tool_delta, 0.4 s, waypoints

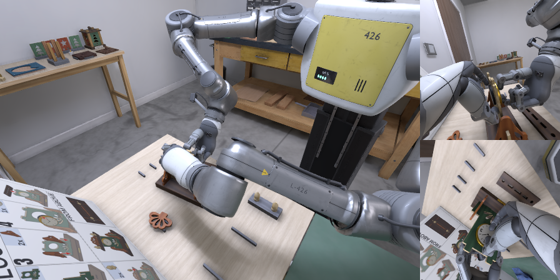R -81 423 453, -51 5 -86, 0 100 5, 6, tips 17 34 120, 19 65 120, 7 47 77, -10 43 69. L -92 418 436, -15 76 63, 78 48 -39, 40, tips 13 -12 128, 15 -90 129, 7 -47 80, -11 -44 71. Base. Camera 539, -1 61 79, 100 2 0

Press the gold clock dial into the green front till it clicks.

R501498509501500500494t500504501i500500501m500500495r500500495 L508500507499502500499t500500500i505502501m500500500r500500500 B500500500
